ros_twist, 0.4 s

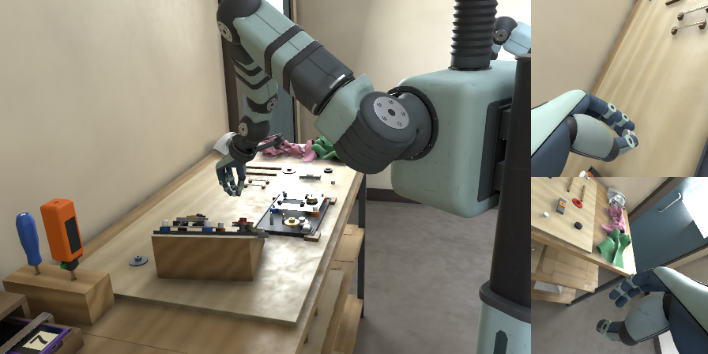R 374 -407 202, 0 0 -100, 100 1 0, 27, tips 12 19 104, 20 60 106, 5 59 106, -8 34 55. L 528 200 101, -1 -1 -100, -97 -24 2, 5, tips 13 -29 104, 20 -45 106, 5 -48 105, -8 -36 48. Base. Camera -397 737 527, 77 -53 -35, -58 -81 -6

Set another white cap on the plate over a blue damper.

right_twist: {linear: {x: 0.000, y: -0.001, z: 0.000}, angular: {x: 0.00, y: 0.00, z: 0.00}}
right_gripper: {position: 0.027}
right_thumb: {thumb_x: 0.000, thumb_y: 0.000, thumb_z: 0.000}
right_index: {index_x: 0.000, index_y: 0.000, index_z: 0.000}
right_middle: {middle_x: 0.000, middle_y: 0.000, middle_z: 0.000}
right_ring: {ring_x: 0.000, ring_y: 0.000, ring_z: 0.000}
left_twist: {linear: {x: -0.040, y: -0.197, z: -0.054}, angular: {x: -0.01, y: -0.02, z: -0.59}}
left_gripper: {position: 0.000}
left_thumb: {thumb_x: 0.000, thumb_y: 0.000, thumb_z: 0.000}
left_index: {index_x: 0.000, index_y: 0.000, index_z: 0.000}
left_middle: {middle_x: 0.000, middle_y: 0.000, middle_z: 0.000}
left_ring: {ring_x: 0.000, ring_y: 0.000, ring_z: 0.000}
cmd_vel: {linear: {x: 0.000, y: 0.000}, angular: {z: 0.000}}
